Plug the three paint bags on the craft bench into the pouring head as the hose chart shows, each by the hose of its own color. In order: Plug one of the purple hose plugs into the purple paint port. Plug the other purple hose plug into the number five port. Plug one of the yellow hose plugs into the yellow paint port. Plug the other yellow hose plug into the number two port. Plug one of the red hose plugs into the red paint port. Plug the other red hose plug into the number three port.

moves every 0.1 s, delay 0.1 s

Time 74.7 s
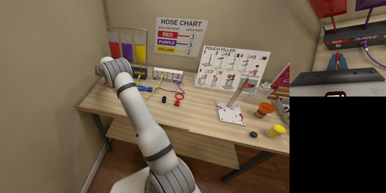C544 R441651469513565575596510474012e474570353

R503508506
hold
hold
hold
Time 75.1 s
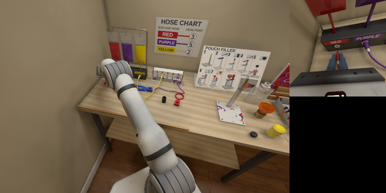C544 R441653470513564575596510474012e474572354

hold
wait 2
R501499503500501500500
R502498506
R502498507
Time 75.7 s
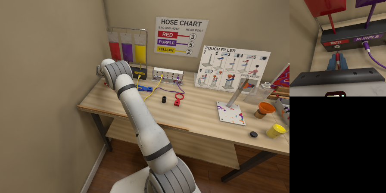C544 R442653472514565575596510474012e474573355

R502498507501500500500
R502499507
R502500507
R502500507
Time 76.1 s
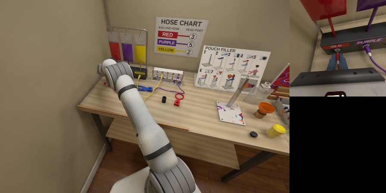C544 R442653474514564576596510474012e474574356

R502499507
R502499507
R503500509
R503500509
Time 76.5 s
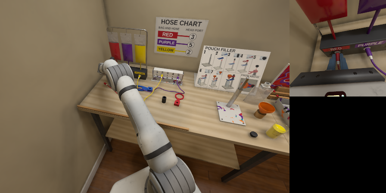C544 R443653477514565575596510473012e475577358

R503500510
hold
hold
R501500504
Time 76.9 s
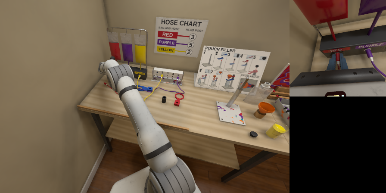C544 R443653478514565575596510473013e475578358

R501500502
R500500500
R500500499
hold
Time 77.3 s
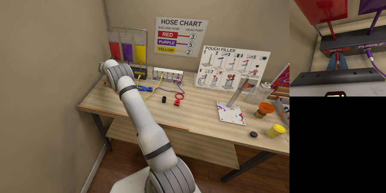C544 R443653477514564576596511474013e475577357

hold
R500500500500500500514
hold
R500500501
